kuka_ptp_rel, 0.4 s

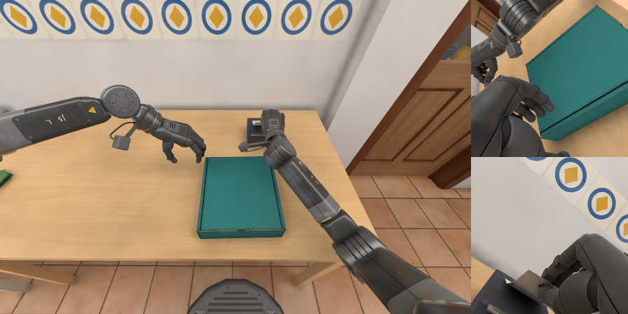R joints 36 14 -36 91 -28 -45 54, 663 -110 131, 73 0 -69, 69 0 73, 0, tips 15 40 124, 21 51 125, 3 51 125, -12 46 120, -28 49 109. L joints 96 52 -97 102 -66 55 135, 458 149 156, 5 1 -100, -9 100 0, 55, tips 15 -12 124, 21 -82 126, 4 -82 125, -13 -82 122, -27 -84 110. Torso joints 285. Base. Head 0 46. Camera 96 1 574, 66 0 -75, 0 -100 0

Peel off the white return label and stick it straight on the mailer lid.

R: PTP_REL {A1 2.85, A2 0.90, A3 -0.84, A4 1.81, A5 3.58, A6 -3.24, A7 -1.81}
